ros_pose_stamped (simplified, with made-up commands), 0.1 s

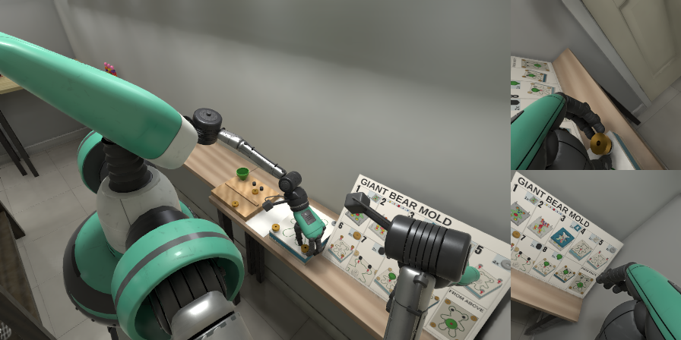R 338 -400 369, 0 0 -100, 100 0 0, 96, tips 15 -12 123, 21 106 124, 4 106 125, -13 107 122, -28 104 102. L 416 -77 69, 1 1 -100, -3 100 1, 28, tips 15 -25 124, 23 -67 125, 6 -68 125, -10 -41 58, -22 -40 53. Base. Camera -12 -479 810, 42 68 -60, 83 -55 -3
right_pose: {position: {x: 0.3379, y: -0.4002, z: 0.3691}, orientation: {x: -0.707, y: -0.708, z: 0.000, w: 0.000}}
right_gripper: {position: 0.0960}
right_thumb: {thumb_x: 0.0149, thumb_y: -0.0120, thumb_z: 0.1231}
right_index: {index_x: 0.0211, index_y: 0.1056, index_z: 0.1242}
right_middle: {middle_x: 0.0039, middle_y: 0.1063, middle_z: 0.1253}
right_ring: {ring_x: -0.0125, ring_y: 0.1067, ring_z: 0.1216}
right_little: {little_x: -0.0282, little_y: 0.1044, little_z: 0.1022}
left_pose: {position: {x: 0.4160, y: -0.0766, z: 0.0686}, orientation: {x: -0.014, y: 1.000, z: 0.007, w: 0.003}}
left_gripper: {position: 0.0277}
left_thumb: {thumb_x: 0.0151, thumb_y: -0.0251, thumb_z: 0.1240}
left_index: {index_x: 0.0232, index_y: -0.0673, index_z: 0.1251}
left_middle: {middle_x: 0.0056, middle_y: -0.0683, middle_z: 0.1253}
left_ring: {ring_x: -0.0103, ring_y: -0.0409, ring_z: 0.0585}
left_little: {little_x: -0.0218, little_y: -0.0402, little_z: 0.0534}
base: {forward: 0.0000, left: 0.0000, turn_left: 0.000}

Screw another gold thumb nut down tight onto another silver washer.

right_pose: {position: {x: 0.3382, y: -0.4004, z: 0.3691}, orientation: {x: -0.707, y: -0.708, z: 0.000, w: 0.000}}
left_pose: {position: {x: 0.4147, y: -0.0768, z: 0.0681}, orientation: {x: -0.162, y: 0.987, z: 0.003, w: 0.001}}
left_gripper: {position: 0.0287}
left_thumb: {thumb_x: 0.0152, thumb_y: -0.0246, thumb_z: 0.1239}
left_index: {index_x: 0.0232, index_y: -0.0679, index_z: 0.1251}
left_middle: {middle_x: 0.0056, middle_y: -0.0684, middle_z: 0.1253}
left_ring: {ring_x: -0.0103, ring_y: -0.0401, ring_z: 0.0636}
left_little: {little_x: -0.0208, little_y: -0.0383, little_z: 0.0563}
